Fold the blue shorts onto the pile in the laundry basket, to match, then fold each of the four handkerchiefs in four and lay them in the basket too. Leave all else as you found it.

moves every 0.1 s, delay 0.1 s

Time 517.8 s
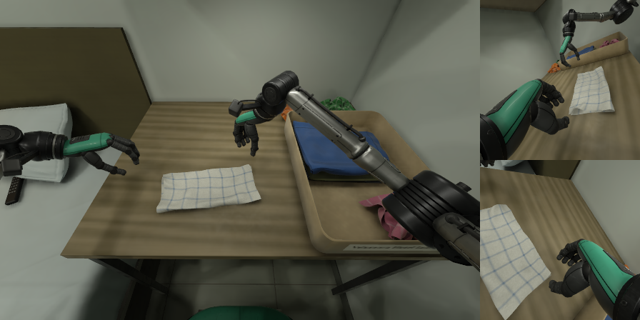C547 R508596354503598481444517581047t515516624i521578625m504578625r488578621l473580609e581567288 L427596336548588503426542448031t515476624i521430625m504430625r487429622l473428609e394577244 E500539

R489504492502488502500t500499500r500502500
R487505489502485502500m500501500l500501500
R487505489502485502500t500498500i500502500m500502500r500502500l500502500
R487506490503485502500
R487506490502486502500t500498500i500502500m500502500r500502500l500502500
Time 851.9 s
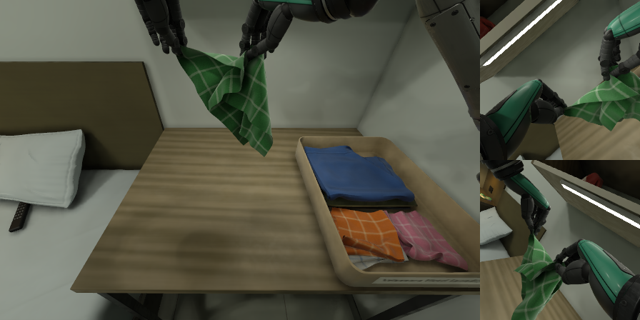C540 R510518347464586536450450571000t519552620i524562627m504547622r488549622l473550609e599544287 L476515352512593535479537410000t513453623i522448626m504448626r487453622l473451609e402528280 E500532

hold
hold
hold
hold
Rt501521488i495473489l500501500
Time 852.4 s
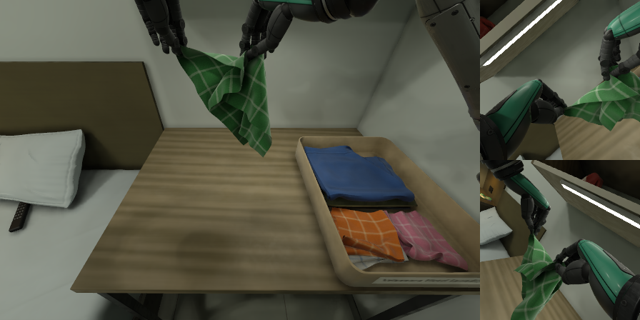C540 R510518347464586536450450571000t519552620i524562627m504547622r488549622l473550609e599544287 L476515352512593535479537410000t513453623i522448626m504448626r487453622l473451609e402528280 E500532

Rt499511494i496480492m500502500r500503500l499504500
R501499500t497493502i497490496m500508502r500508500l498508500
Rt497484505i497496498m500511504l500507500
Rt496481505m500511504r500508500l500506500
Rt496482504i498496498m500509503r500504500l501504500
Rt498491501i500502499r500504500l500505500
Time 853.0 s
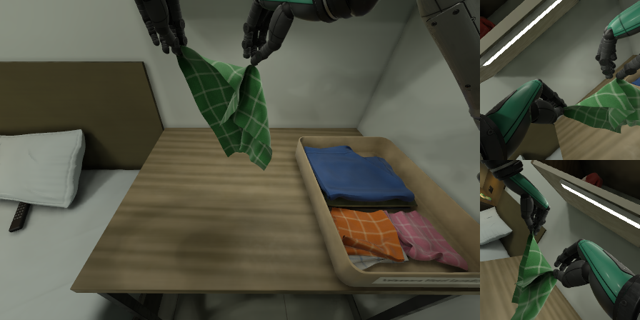C540 R510517347464586536450450571007t516537624i521558625m504558625r488558621l472559609e599544287 L475515352512593535479537410000t513453623i522448626m504448626r487453622l473451609e402528280 E500532

R500499499t500495500i500505500m500504500r500505500l500506500
Rt501499500
hold
Rt500498500i500503501m500503500r500503500l500503500
R501499500t500496500i500505500m500504500r500504500l500504500
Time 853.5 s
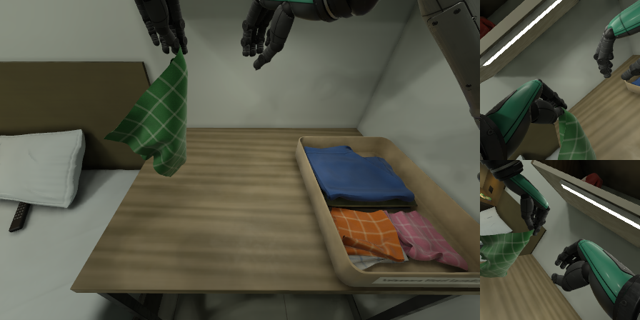C540 R510517347464586536450450571018t515530625i521563625m504563626r488563621l472565609e600544287 L475515352512593535479537410000t513453623i522448626m504448626r487453622l473451609e402528280 E500532

Rr500504500l500504500
hold
hold
hold
Rt500497500i500502500m500503500r500503500l500503500
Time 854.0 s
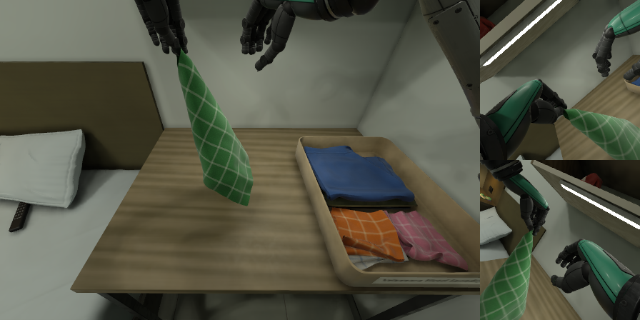C540 R510517347464586536450450571026t515527625i521567625m504567626r488568622l472570609e600544287 L475515352512593535479537410000t513453623i522448626m504448626r487453622l473451609e402528280 E500532

Rt500496500i500504500m500505500r500504500l500504500
R501499499t500496500r500504500l500504500
hold
hold
R500500500
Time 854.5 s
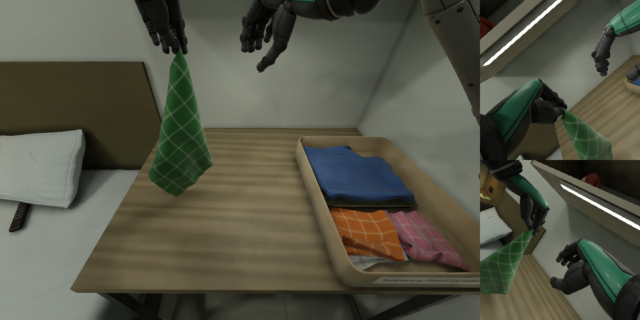C540 R510517347464586536450450571034t515523625i521571625m504572626r488572622l472574609e600544287 L476515352512593535479537410000t513453623i522448626m504448626r487453622l473451609e402528280 E500532

R503501500499500501500
R511504500495501503500
R520507499491502505500t500499500i500501500l500501500
R523509499489503506500
R524509499489503506500m500501500r500501500
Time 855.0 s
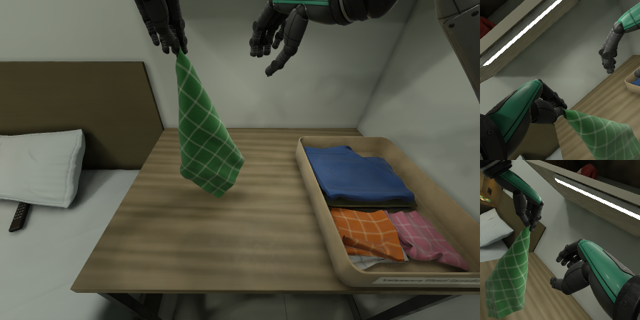C540 R516519346460587529454454576035t515522625i521572625m504572626r488572622l472574609e602545285 L476515352512593535479537410000t513453623i522448626m504448626r487453622l473451609e402528280 E500532

R523508500489503506500
R520510500489503507500
R512515500491503509500
R504520500493503511500
R500522501493503512500
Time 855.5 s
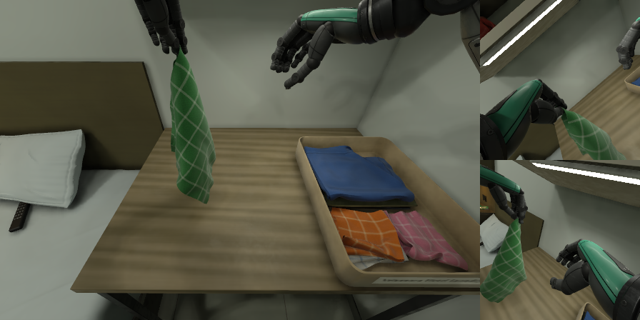C540 R525525346449585515464463586036t515522625i521572625m504573626r488573622l472575609e608550279 L475515352512593535479537410000t513453623i522448626m504448626r487453622l473451609e402528280 E500532

R500522501493503513500
R500522501493504513500
R500522500493504513500
R500522500493504513500
R500523501493504513500
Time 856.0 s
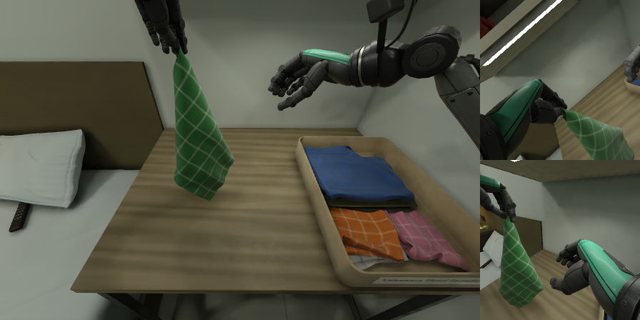C540 R524537346431572509479468592036t515522625i521572625m504573626r488573622l472575609e611560271 L475515352512593535479537410000t513453623i522448626m504448626r487453622l473451609e402528280 E500532

R500523501493503513500
R500523500493503513500m500499500r500499500
R500522500493504513500
R499523500493504513500e502513484
R499523500493504513500
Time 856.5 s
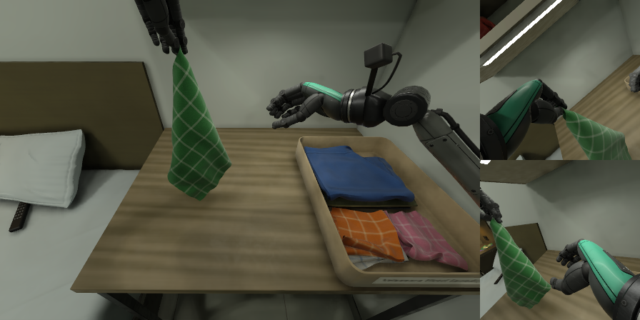C540 R524548347416554506492477597036t515522625i521572625m504572626r488572622l472575609e613569262 L475515352512593535479537410000t513453623i522448626m504448626r487453622l473451609e402528280 E500532

R500523500493503513500
R500523500493503513500
R499523500493504513500i500499500l500499500
R499523500493504513500
R499522500493504513500
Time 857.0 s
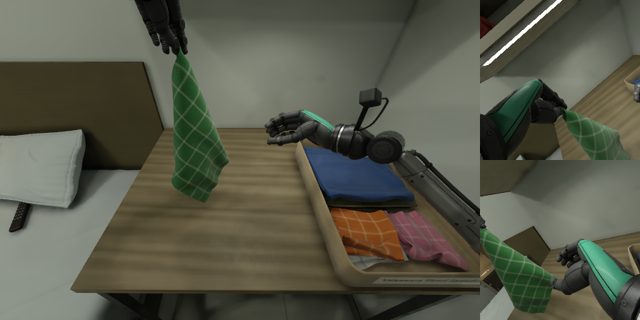C540 R523560347406533506502489599035t515522625i521572625m504572626r488572622l472575609e612577254 L476515352512593535479537410000t513453623i522448626m504448626r487453622l473451609e402528280 E500532

R499523500493504512500
R499520500494503511500
R500512500496502507500
hold
hold
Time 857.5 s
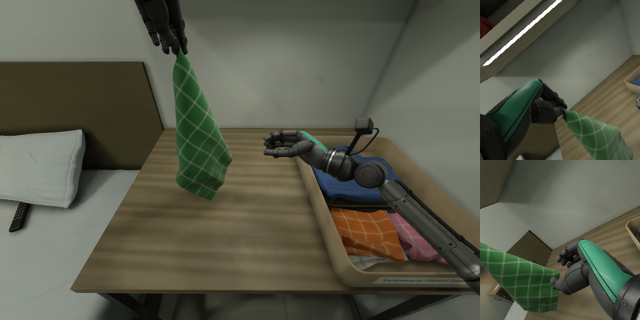C540 R523568347402517508509500600035t515522625i521571625m504572626r488572622l472574609e610584248 L475515352512593535479537410000t513453623i522448626m504448626r487453622l473451609e402528280 E500532

hold
hold
hold
hold
hold
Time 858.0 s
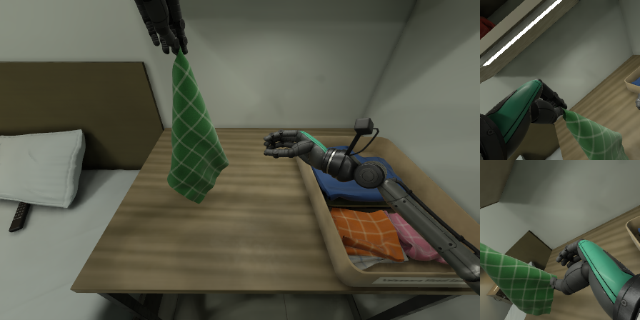C540 R523568347402517508509500600035t515522625i521571625m504572626r488572622l472574609e610584248 L476515352512593535479537410000t513453623i522448626m504448626r487453622l473451609e402528280 E500532

hold
hold
hold
hold
hold
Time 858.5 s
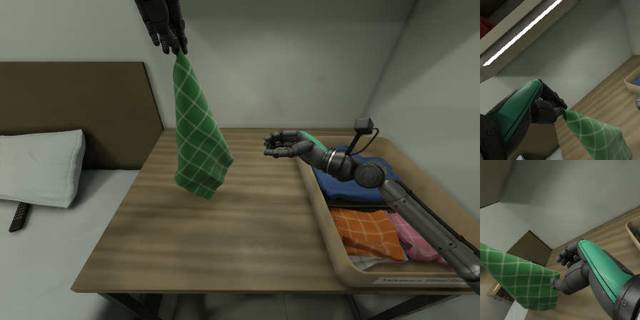C540 R523568347402517508509500600035t515522625i521571625m504572626r488572622l472574609e610584248 L476515352512593535479537410000t513453623i522448626m504448626r487453622l473451609e402528280 E500532

hold
hold
hold
hold
hold
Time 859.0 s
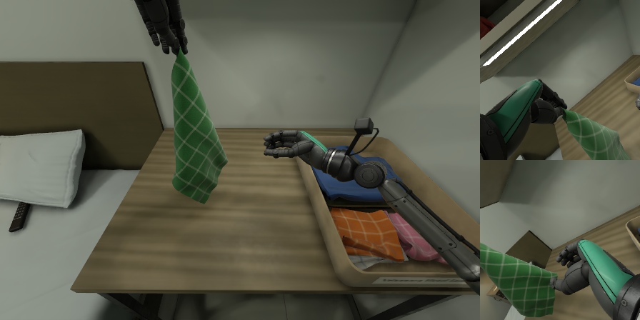C540 R523568347402517508509500600035t515522625i521571625m504572626r488572622l472574609e610584248 L476515352512593535479537410000t513453623i522448626m504448626r487453622l473451609e402528280 E500532

hold
hold
hold
hold
hold
